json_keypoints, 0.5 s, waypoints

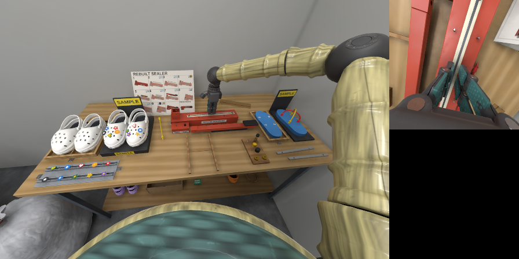R 828 -54 91, 0 0 -100, 98 18 0, 14. Base. Camera 132 5 609, 70 5 -71, 7 -100 0
{"arm": {"points": [828.6, -53.3, 211.5, 811.7, -56.9, 91.5, 845.2, -50.8, 91.4]}, "base": [0.0, 0.0, 0.000]}

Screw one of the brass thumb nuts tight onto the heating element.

{"arm": {"points": [823.4, -54.3, 411.1, 806.5, -58.0, 291.1, 840.0, -51.9, 291.0]}, "base": [0.1, 0.0, 0.000]}
